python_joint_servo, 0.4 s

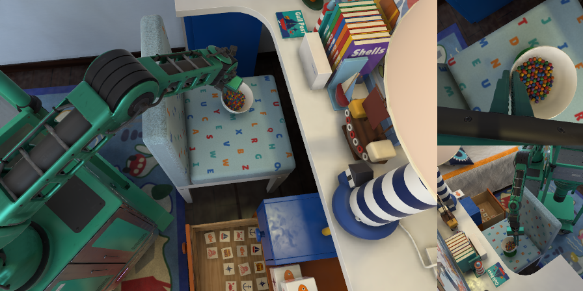R joints -80 68 8 67 -5 31 -12, 277 767 600, -18 27 -95, 98 14 -15, 5. Camera 668 239 1544, -25 31 -92, 79 62 -1
arm.servo_j([-1.394, 1.182, 0.144, 1.162, -0.087, 0.548, -0.209])
arm.gripper.move(0.005)

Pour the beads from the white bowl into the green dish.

arm.servo_j([-1.348, 1.246, 0.283, 1.042, -0.052, 0.549, 0.016])
arm.gripper.move(0.000)
